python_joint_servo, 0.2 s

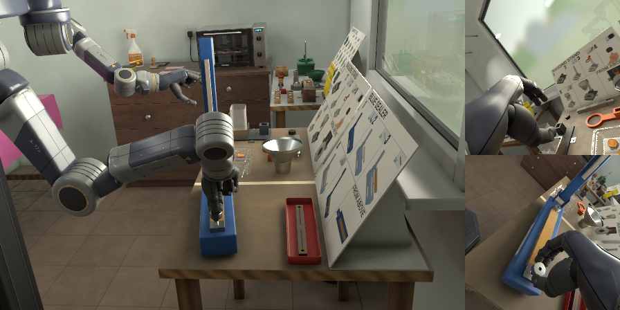R joints 5 35 11 74 32 -113 -91, 492 -188 99, 0 0 -100, 2 100 0, 18, tips 16 29 124, 24 62 125, 6 63 125, -10 43 56, -22 42 51. L joints 96 84 -133 121 -46 -53 124, 459 378 220, 68 17 -71, -69 -17 -70, 47, tips 15 -16 124, 23 -77 126, 6 -78 126, -10 -40 66, -22 -39 59. Torso joints 635. Base. Camera 511 -1008 554, 3 93 -37, 100 -6 -7
right.servo_j([0.090, 0.606, 0.194, 1.284, 0.565, -1.972, -1.589])
right.gripper.move(0.018)
right.move_thumb(0.016, 0.029, 0.124)
right.move_index(0.024, 0.062, 0.125)
right.move_middle(0.006, 0.063, 0.125)
right.move_ring(-0.010, 0.043, 0.056)
right.move_little(-0.022, 0.042, 0.051)
left.servo_j([1.668, 1.464, -2.321, 2.112, -0.807, -0.922, 2.165])
left.gripper.move(0.047)
left.move_thumb(0.015, -0.016, 0.124)
left.move_index(0.023, -0.077, 0.126)
left.move_middle(0.006, -0.078, 0.126)
left.move_ring(-0.010, -0.040, 0.066)
left.move_little(-0.022, -0.039, 0.059)
torso.move(0.635)
base.move(0.000, 0.000, 0.000)

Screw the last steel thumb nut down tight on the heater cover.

right.servo_j([0.092, 0.597, 0.193, 1.274, 0.563, -1.956, -1.601])
right.gripper.move(0.003)
right.move_thumb(0.017, 0.042, 0.121)
right.move_index(0.022, 0.054, 0.123)
right.move_middle(0.006, 0.058, 0.123)
right.move_ring(-0.011, 0.043, 0.056)
right.move_little(-0.022, 0.042, 0.050)
left.gripper.move(0.046)
left.move_index(0.023, -0.078, 0.126)
left.move_middle(0.006, -0.077, 0.125)
left.move_little(-0.021, -0.039, 0.059)
